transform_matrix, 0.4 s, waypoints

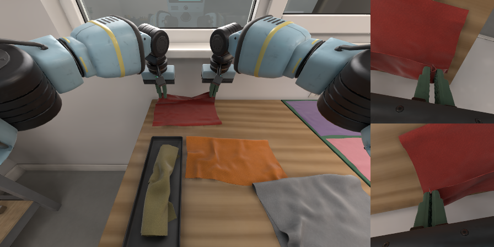R 734 -117 882, 27 1 -96, 0 100 1, 2. L 728 94 879, 25 1 -97, -1 100 1, 9. Base. Head 0 42. Camera 246 0 1150, 74 0 -67, 0 -100 0
right matrix: -0.964 -0.004 0.266 0.734 -0.002 1.000 0.007 -0.117 -0.266 0.006 -0.964 0.882; gripper: 0.002
left matrix: -0.967 -0.011 0.255 0.728 -0.009 1.000 0.011 0.094 -0.255 0.009 -0.967 0.879; gripper: 0.009
base: 0.000 0.000 0.000
head: -0.002 0.733

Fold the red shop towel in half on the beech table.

right matrix: -0.991 -0.019 0.135 0.697 -0.019 1.000 0.005 -0.116 -0.135 0.002 -0.991 0.846; gripper: 0.000
left matrix: -0.992 -0.025 0.123 0.691 -0.025 1.000 0.006 0.094 -0.123 0.003 -0.992 0.844; gripper: 0.004
